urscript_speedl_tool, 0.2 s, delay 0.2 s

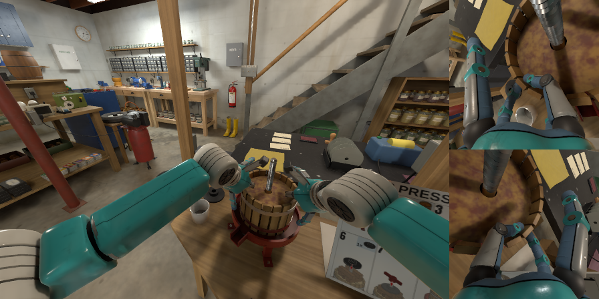R 213 323 326, 3 69 72, 100 1 -5, 5, tips 0 -10 123, 76 0 122, 0 8 123, -75 0 122. L 61 319 375, 37 71 59, 84 1 -54, 5, tips 0 8 122, 82 0 120, 0 -11 124, -82 0 120. Base. Head 16 28. Camera 1234, 0 47 88, 100 0 0

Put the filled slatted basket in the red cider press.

speedl(in_tool([-0.002, 0.004, 0.002, 0.00, 0.00, 0.00]), a=5) # right
rq_move(198) # right
set_thumb([0.000, -0.052, 0.002]) # right
set_index([0.062, 0.000, -0.033]) # right
set_middle([0.000, 0.046, 0.000]) # right
set_ring([-0.051, 0.000, -0.027]) # right
speedl(in_tool([0.000, 0.000, 0.000, 0.00, 0.00, 0.00]), a=5) # left
rq_move(202) # left
set_thumb([0.000, 0.037, 0.005]) # left
set_index([0.034, 0.000, -0.025]) # left
set_middle([0.000, -0.044, 0.000]) # left
set_ring([-0.034, 0.000, -0.025]) # left
set_base([0.000, 0.000, 0.00])
set_head([0.00, 0.00])
